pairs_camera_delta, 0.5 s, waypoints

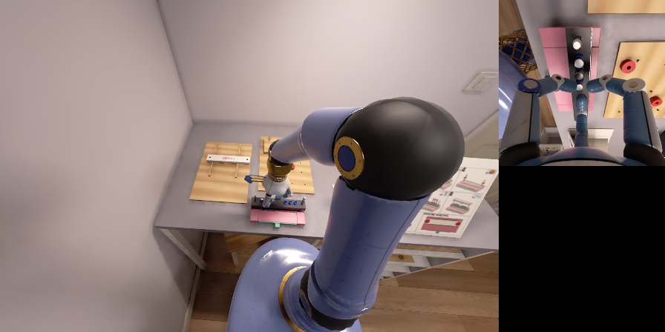R 86 121 700, -1 62 78, 57 -64 51, 17, tips 0 -17 133, 14 8 132, -14 8 132. Base. Head 5 52. Camera 704, 0 -62 -78

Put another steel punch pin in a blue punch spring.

position x=+10 y=-155 z=+122 rotation rx=+2.5 ry=+11.7 rz=+16.7 grip=+1 thumb thumb_x=+0 thumb_y=+0 thumb_z=+0 index index_x=+1 index_y=+0 index_z=+1 middle middle_x=+0 middle_y=+0 middle_z=+0 | base forward=+0 left=+0 turn_left=+0.0 | head pan=+0.0 tilt=-0.1
